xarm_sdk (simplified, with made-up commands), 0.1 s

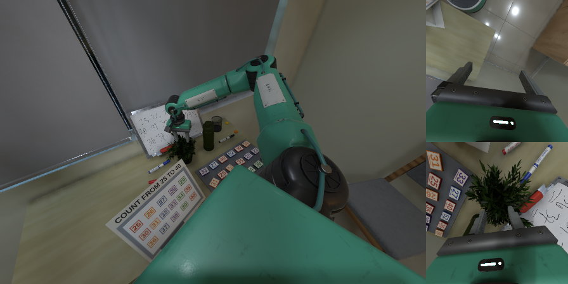R 590 -383 942, -1 -1 -100, 83 55 -1, 50. L 504 497 1304, 0 0 -100, 0 100 0, 110. Base. Head -50 45. Camera 107 -62 1484, 45 -54 -71, -77 -64 0
right.set_servo_cartesian([590.1, -382.6, 941.7, -179.5, 0.2, 123.6])
right.set_gripper_position(384)
left.set_servo_cartesian([504.3, 497.1, 1303.8, -179.9, -0.1, -180.0])
left.set_gripper_position(850)
base.move(0.0, 0.0, 0.0)
head.move(-50.2, 45.3)

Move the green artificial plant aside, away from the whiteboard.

right.set_servo_cartesian([590.4, -383.1, 934.1, -179.8, 0.2, 123.3])
left.set_servo_cartesian([504.0, 497.5, 1303.7, -179.9, 0.0, -180.0])
